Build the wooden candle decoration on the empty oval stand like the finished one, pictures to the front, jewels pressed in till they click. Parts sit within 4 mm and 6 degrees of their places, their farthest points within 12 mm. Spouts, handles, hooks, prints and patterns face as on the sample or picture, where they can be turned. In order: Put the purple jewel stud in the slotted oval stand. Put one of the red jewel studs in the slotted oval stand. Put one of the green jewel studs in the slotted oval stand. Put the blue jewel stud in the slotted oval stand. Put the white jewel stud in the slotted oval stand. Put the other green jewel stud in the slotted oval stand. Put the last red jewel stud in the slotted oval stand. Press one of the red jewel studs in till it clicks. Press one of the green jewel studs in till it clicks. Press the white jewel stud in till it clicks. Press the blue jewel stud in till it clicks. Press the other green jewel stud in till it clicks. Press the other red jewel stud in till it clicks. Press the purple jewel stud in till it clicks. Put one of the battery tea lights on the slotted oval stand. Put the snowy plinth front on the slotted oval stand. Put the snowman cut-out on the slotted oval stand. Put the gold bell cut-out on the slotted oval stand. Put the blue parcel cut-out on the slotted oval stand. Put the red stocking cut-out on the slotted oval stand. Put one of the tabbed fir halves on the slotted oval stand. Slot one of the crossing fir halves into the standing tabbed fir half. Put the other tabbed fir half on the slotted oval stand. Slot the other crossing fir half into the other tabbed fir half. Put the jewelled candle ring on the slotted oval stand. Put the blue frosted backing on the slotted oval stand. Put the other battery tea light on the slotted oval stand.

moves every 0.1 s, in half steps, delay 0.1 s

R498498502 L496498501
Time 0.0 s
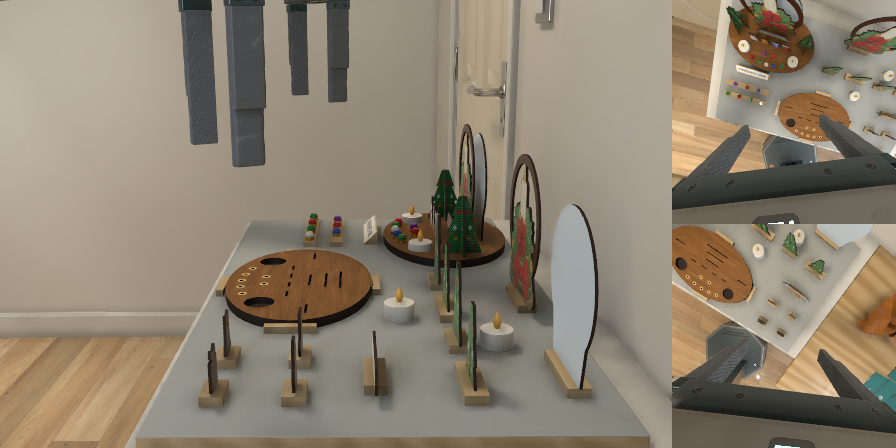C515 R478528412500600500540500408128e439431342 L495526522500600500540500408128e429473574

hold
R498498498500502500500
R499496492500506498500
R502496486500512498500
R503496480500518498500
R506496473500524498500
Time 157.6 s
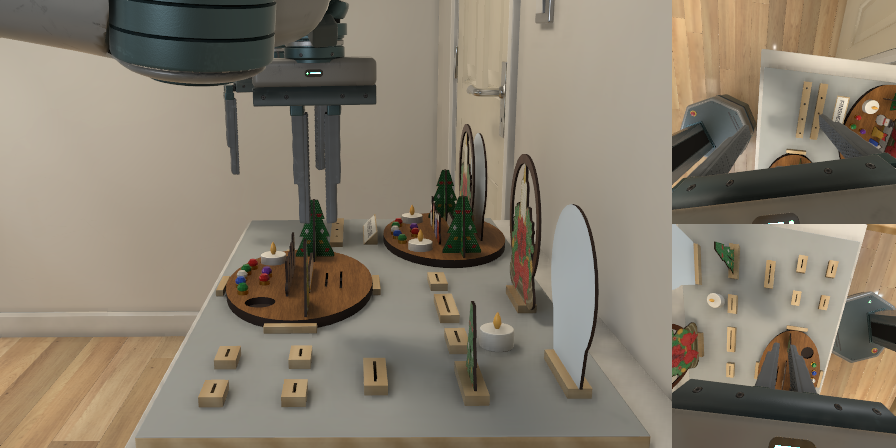C515 R499553453500600501400500503018e477496371 L478558557500600500597500523128e407492604

R591490381e470478437
R593496379
R593500379
R593504379
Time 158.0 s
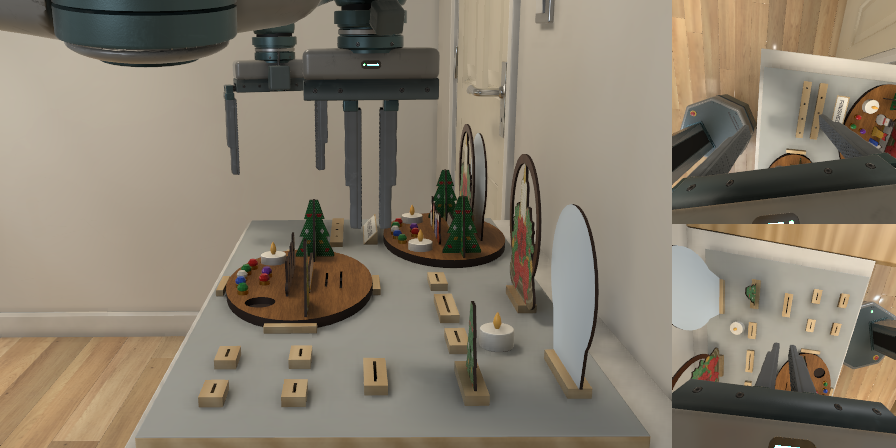C515 R514552436500600501400499502018e472493361 L478558557500600500597500523128e407493604

R591510381
R583518390
R574528401
R554548427
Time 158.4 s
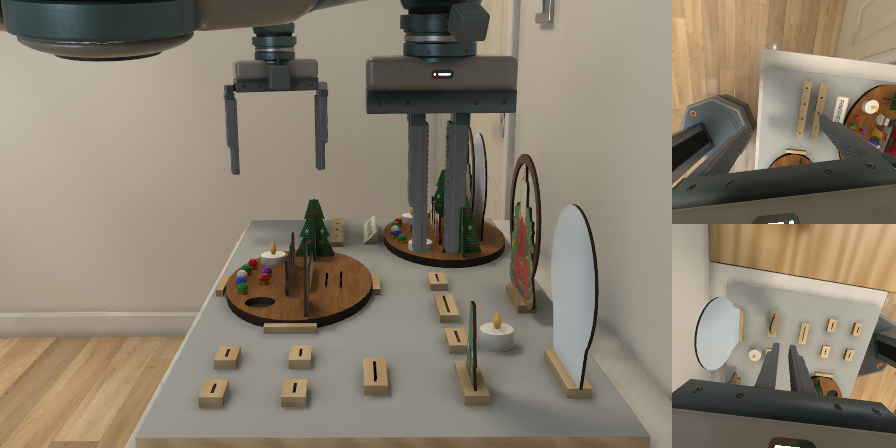C515 R527555418499600501400499502018e469493356 L478558557500600500597500523128e407492604

R537566448
R520584472
R510588485
R503576496
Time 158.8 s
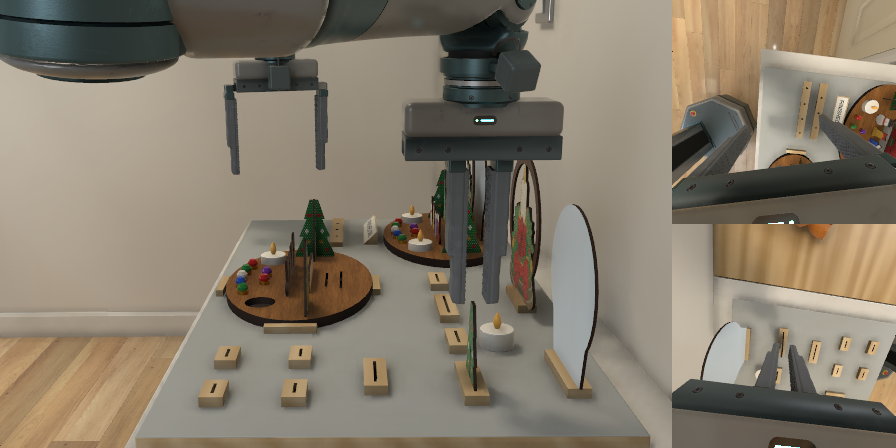C515 R532566412500600501400500502018e468496355 L478558557500600500597500523128e407492604

R498556500
R498534500
hold
hold
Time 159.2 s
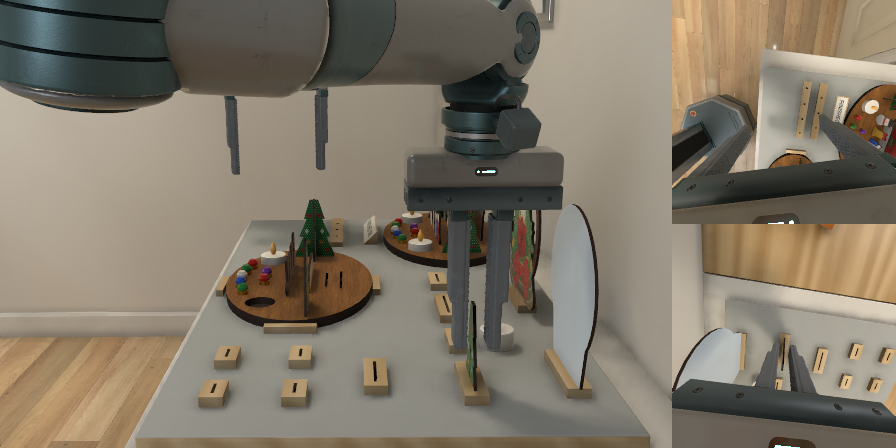C515 R532573411500600500400500502018e467499356 L478558557500600500597500523128e407492604

hold
hold
hold
R496496501500500500482
hold
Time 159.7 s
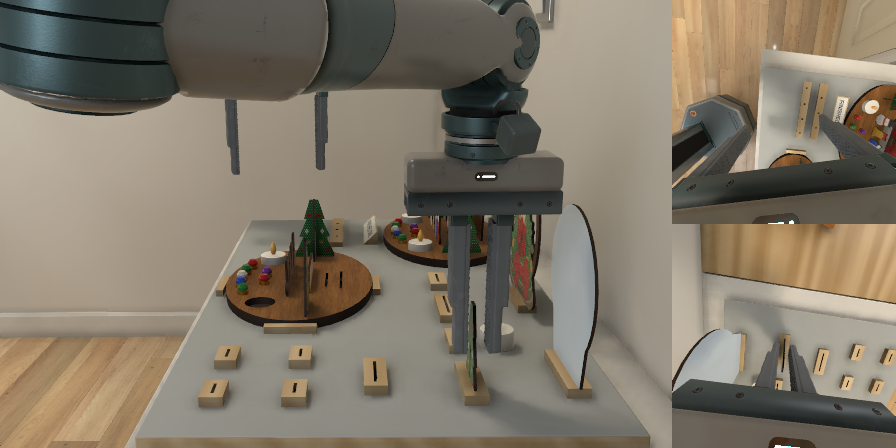C515 R532574411500600500400500502002e467499356 L478558557500600500597500523128e407493604

hold
hold
R498492502
R498484502
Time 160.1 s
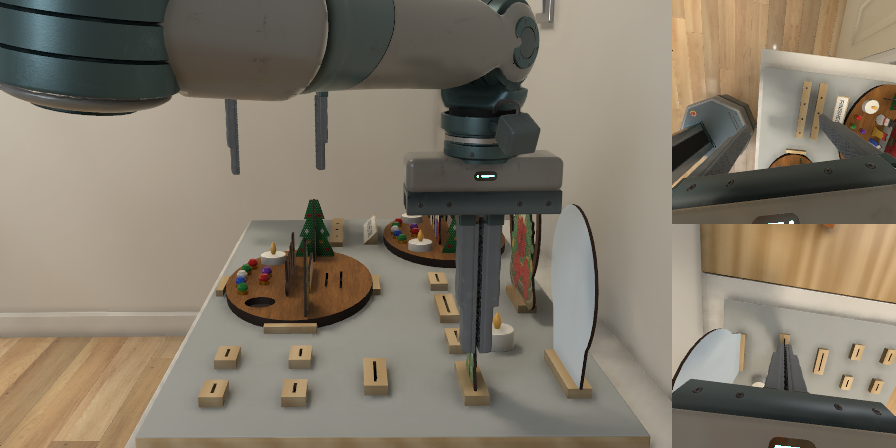C515 R532573411500600500400500502002e467499356 L478558557500600500597500523128e407493604

R496470503
R493452509
R485442518498498500500
R476438529500494500500
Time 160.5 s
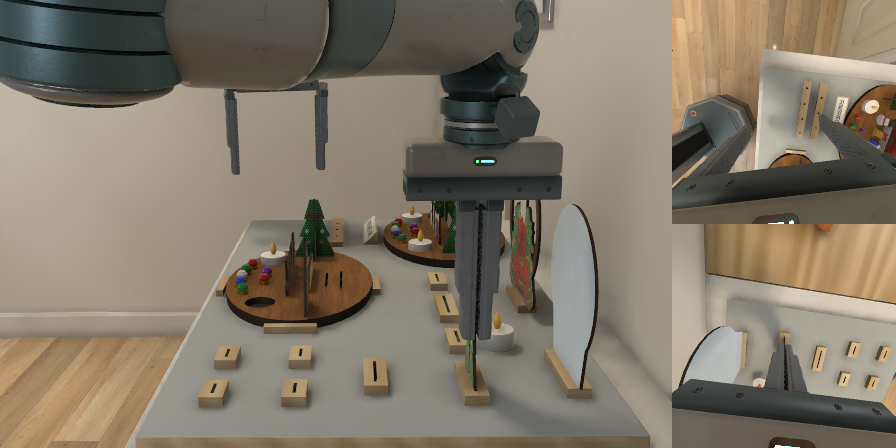C515 R532568412500600500400500502002e468497355 L478558557500600500597500523128e407493604

R471444536500484500500
R468454540500472500500
R470462540500460500500e512484514
R470468540500452500500
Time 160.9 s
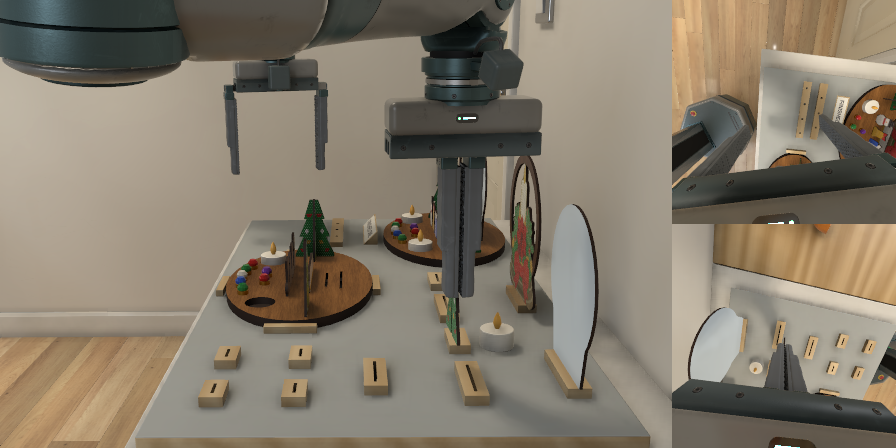C515 R528561418500600500400500491002e468495356 L478558557500600500597500523128e407493604

R468472542500448502500
R466472546500448502500
R461472549500448502500
R461470553500448500500
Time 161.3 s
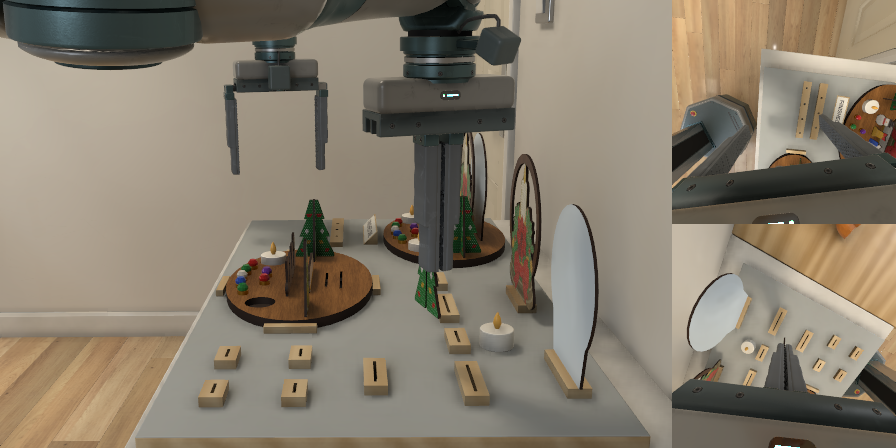C515 R523557424500600500406500465002e470493358 L478558557500600500597500523128e407493604

R458470557500448500500
R456470559500448500500
R456472559500448500500
R456472559500448500500
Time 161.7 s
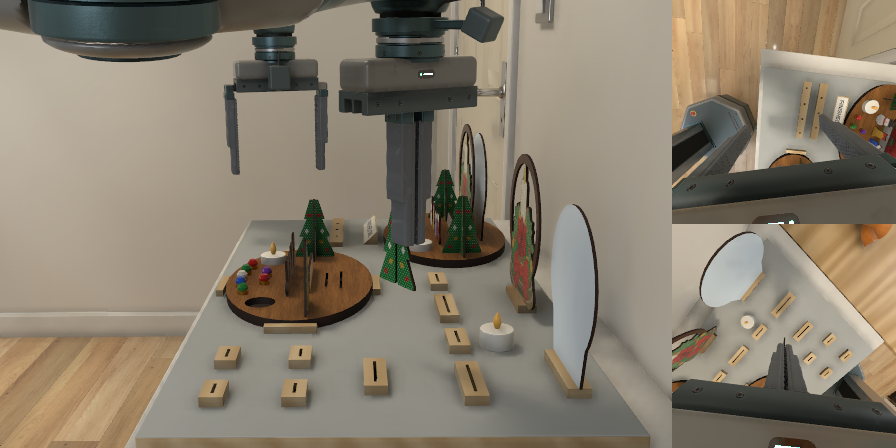C515 R517553433500600500420500441002e472492361 L478558557500600500597500523128e407493604

R456470559500448500500
R456470559500448500500
R456470559500448502500
R456472559500448502500
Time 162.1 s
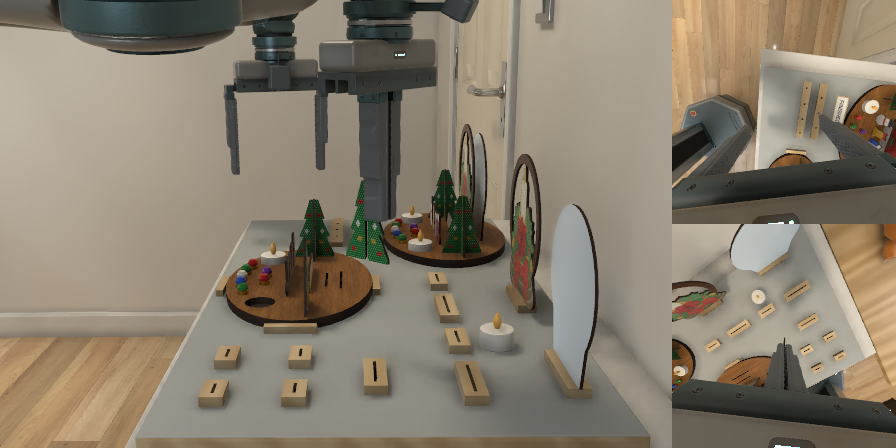C515 R511549442500600500439500421002e475492365 L478558557500600500597500523128e407493604

R456474557500448502500
R458476555500448500500
R461478549500448500500
R465482548502448500500
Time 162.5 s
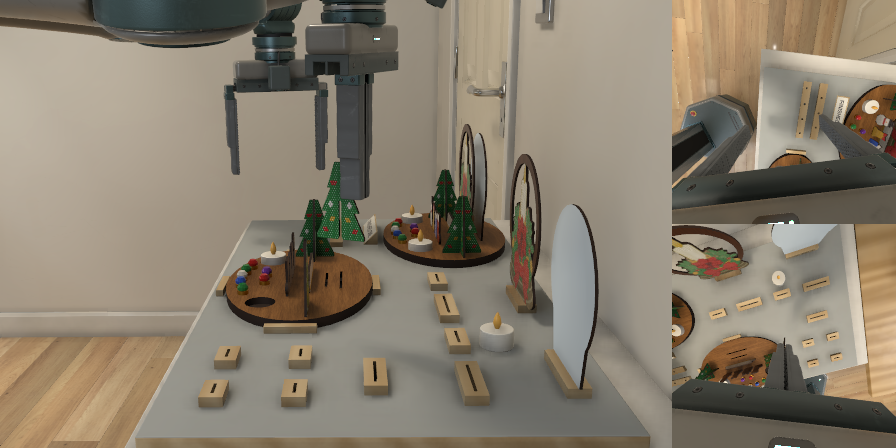C515 R505545450500600500462500407002e478491371 L478558557500600500597500523128e407493604

R468486542502448500500
R468490540500448500500e514492530
R468496540500454500500
R466504544500466500500
